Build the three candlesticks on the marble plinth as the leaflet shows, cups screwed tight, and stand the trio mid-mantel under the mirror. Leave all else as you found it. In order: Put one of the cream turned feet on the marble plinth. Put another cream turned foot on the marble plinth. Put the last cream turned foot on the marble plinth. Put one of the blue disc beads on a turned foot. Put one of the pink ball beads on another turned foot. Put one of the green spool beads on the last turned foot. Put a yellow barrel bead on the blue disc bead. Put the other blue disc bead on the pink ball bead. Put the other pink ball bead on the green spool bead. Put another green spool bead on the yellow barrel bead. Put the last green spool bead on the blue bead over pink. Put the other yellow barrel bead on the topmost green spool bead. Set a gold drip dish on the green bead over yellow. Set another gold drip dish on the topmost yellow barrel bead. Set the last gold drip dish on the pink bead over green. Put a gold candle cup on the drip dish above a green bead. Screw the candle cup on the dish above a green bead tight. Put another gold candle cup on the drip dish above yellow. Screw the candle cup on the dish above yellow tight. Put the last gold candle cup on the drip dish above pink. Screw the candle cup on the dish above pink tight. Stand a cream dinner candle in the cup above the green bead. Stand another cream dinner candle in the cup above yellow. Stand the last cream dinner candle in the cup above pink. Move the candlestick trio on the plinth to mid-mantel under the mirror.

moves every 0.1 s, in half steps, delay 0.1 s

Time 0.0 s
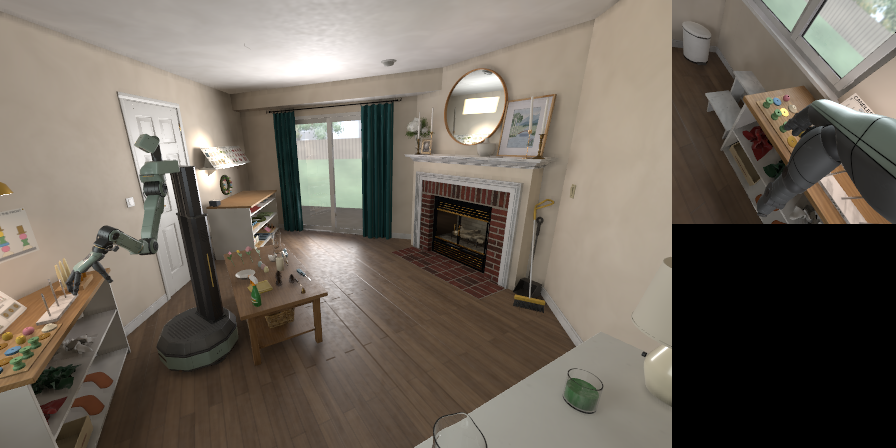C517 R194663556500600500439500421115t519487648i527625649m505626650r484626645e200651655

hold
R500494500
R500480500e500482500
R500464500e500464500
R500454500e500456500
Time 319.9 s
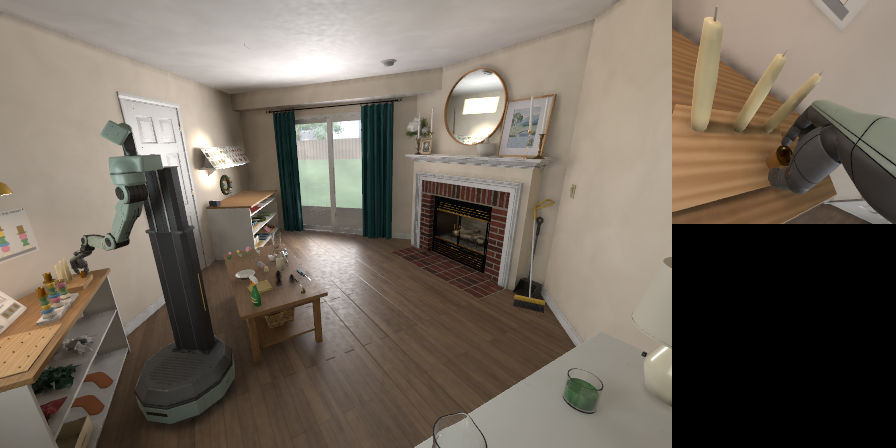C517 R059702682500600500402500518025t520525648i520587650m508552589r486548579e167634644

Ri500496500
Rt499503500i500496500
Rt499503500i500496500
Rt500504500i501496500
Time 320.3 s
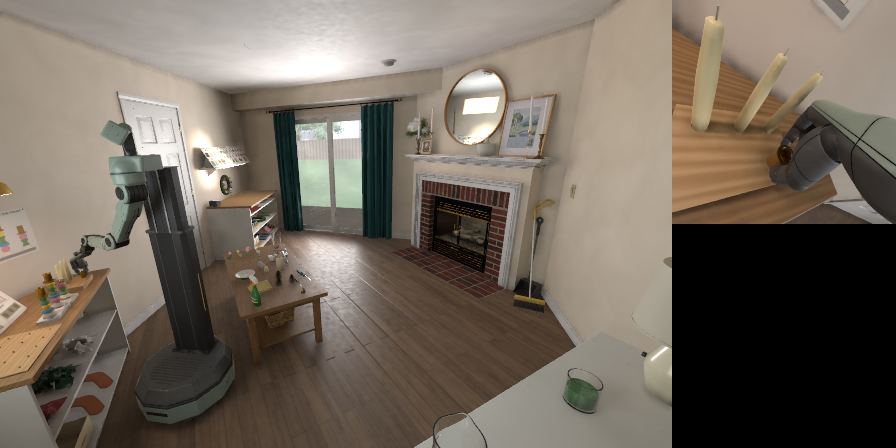C517 R059702682500600500402500518018t519530649i520582650m508552589r486548579e167634644

Rt500504500i500496500
Rt500499500i500496500
Rt500504499i500496499
Rt501511497i501491497m500500497r500500497
Rt502516496i502487496m500500496
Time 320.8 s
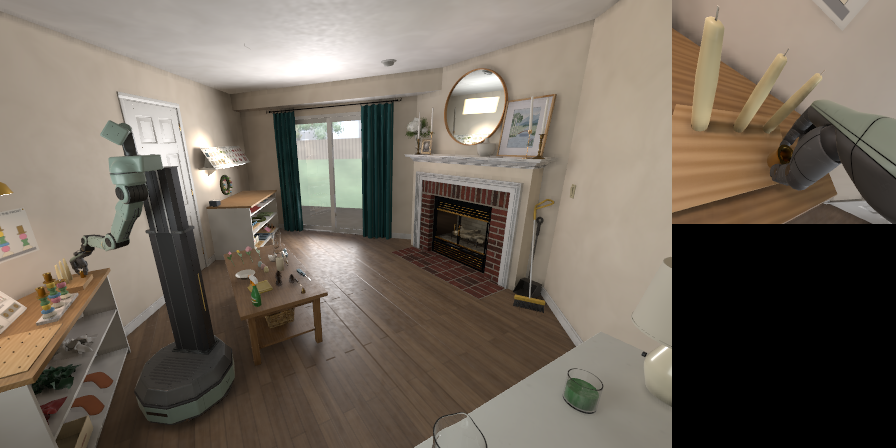C517 R059702682500600500402500518015t519531649i520579650m508552589r486548579e167634644

R500498500m500500496r500500496
R500492500i502487497m500500496r500500497
R502484501m500500496r500500497
R502472501m500500496r500501497
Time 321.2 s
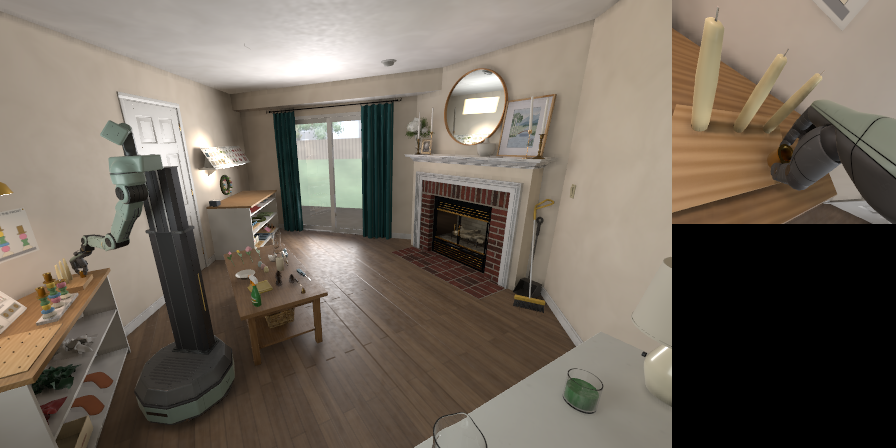C517 R059702682500600500402500518013t519533648i521578650m508552584r486549575e167634644

R501462498m500500496r500501497
R507452492m500500496r500501497
R515446481
R531454462i502487496m500501497r500501497
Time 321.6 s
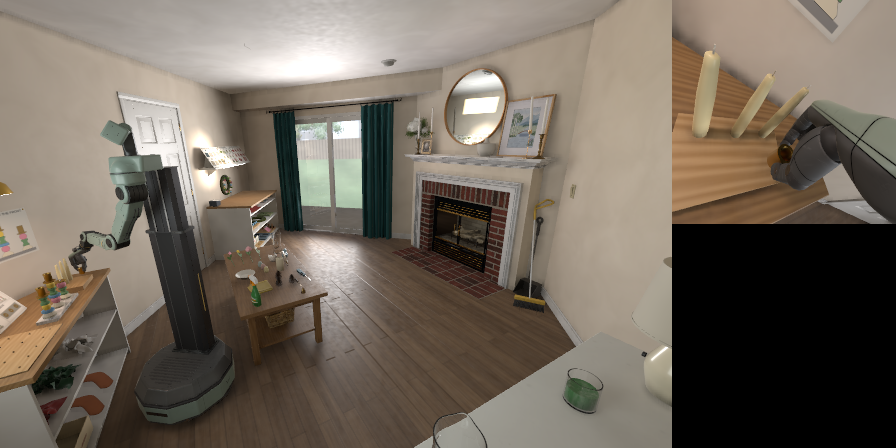C517 R060694681500600500402500518013t519533648i521578650m508553579r486550571e168635643

R545464445498502499500
R554470434
R557470427498502499500r500501499
R554472420499504497500
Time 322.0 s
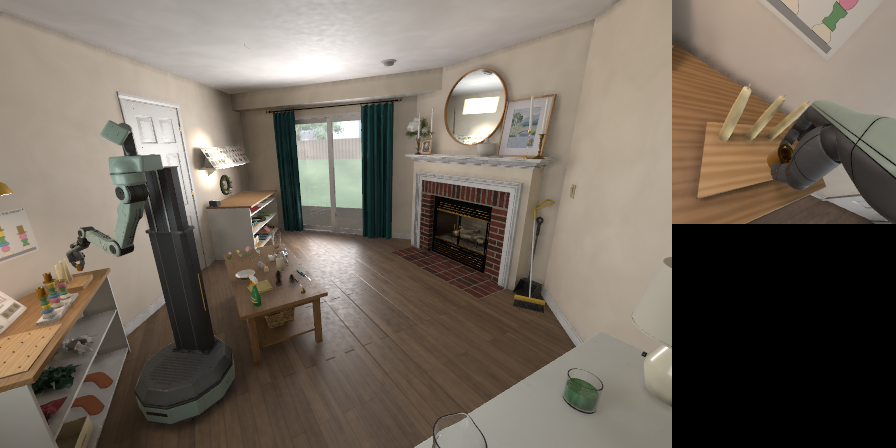C517 R069685671499600500402499519014t519533648i521578650m508554576r486551568e177644636

R549472417
R540472413499502497500
R532472410
R525472406498502499500
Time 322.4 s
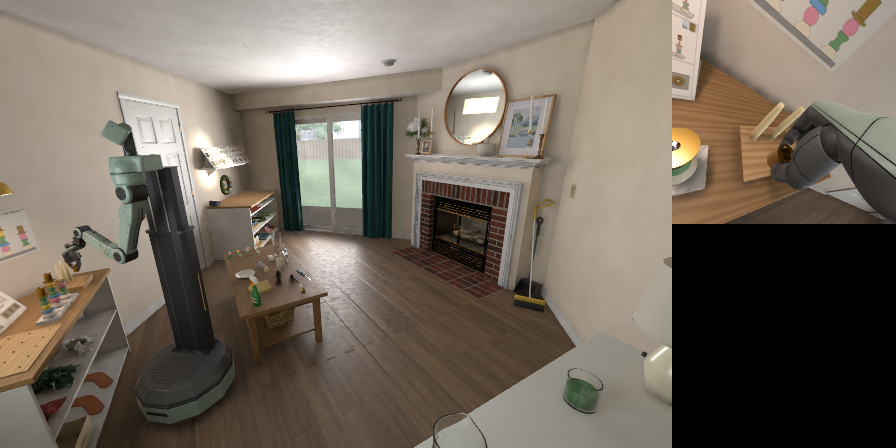C517 R080678653499600500402499521014t519533648i521578650m508554576r486551567e188651627

R519472405
R515474408499502497500
R511474412
R507482426498502499500
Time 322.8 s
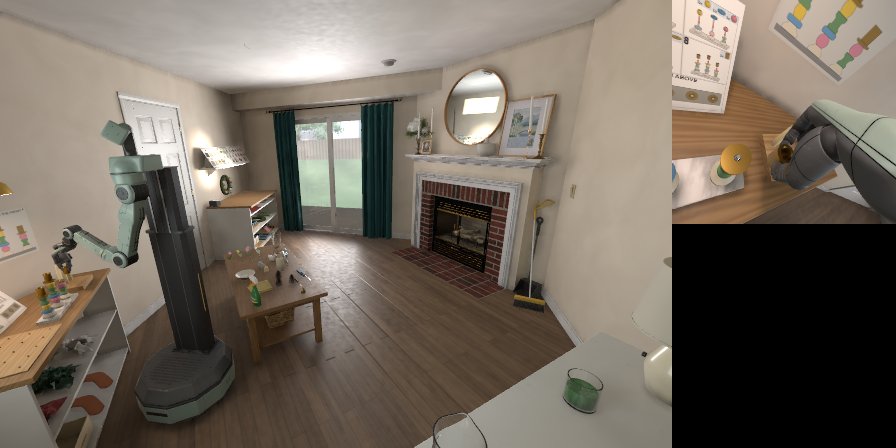C517 R084672633499600500403499523014t519533648i521578650m508554576r486552567e191653619

R505492446
R504506468
R502516485
R501512494
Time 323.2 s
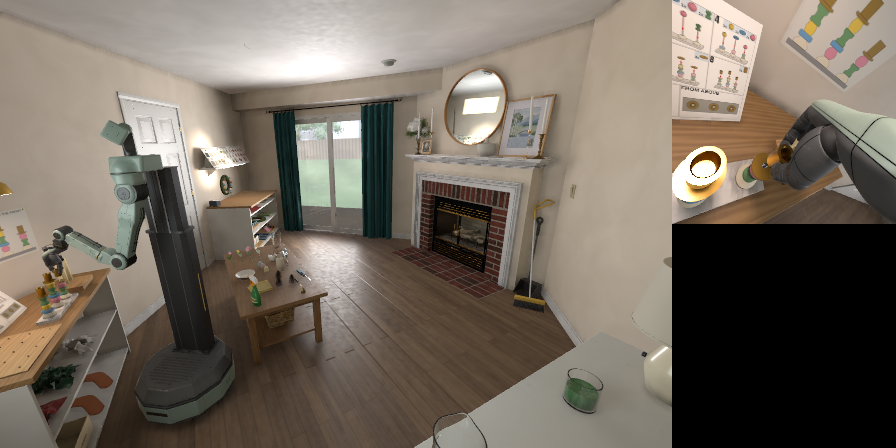C517 R086670620499600500403499524014t519533648i521578650m508554576r486551567e192654615

R501504498
hold
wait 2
R500504500503500499500
R501508498
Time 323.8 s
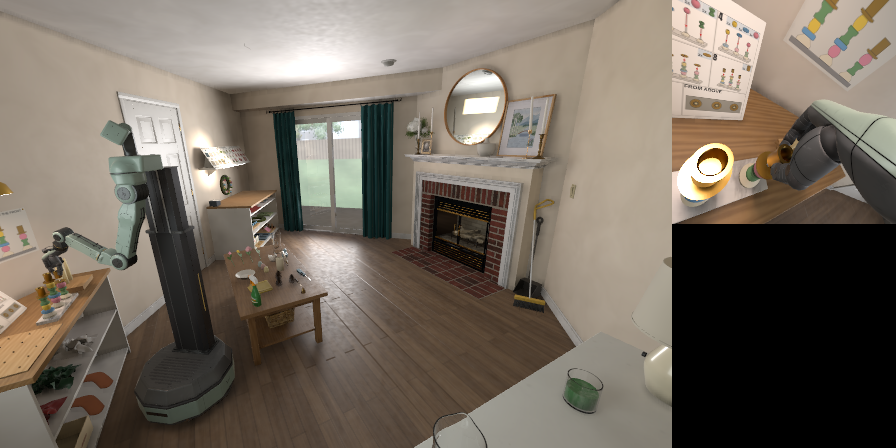C517 R086672620500600500403500524014t519533648i521578650m508554576r486551567e193654615

R501510498502500501500
R502508501502500501500
R502508501
R500508500
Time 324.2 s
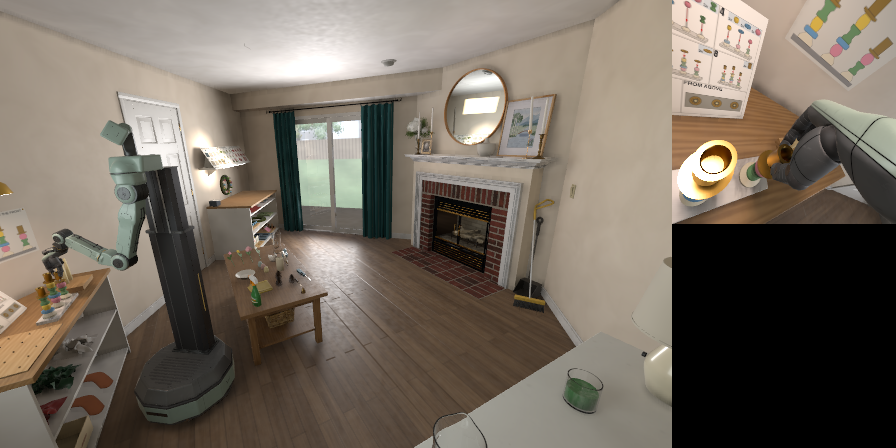C517 R086674619500600501403499524014t519533648i521578650m508554576r486552567e194654614

R500508500
R500506500
hold
R500500500
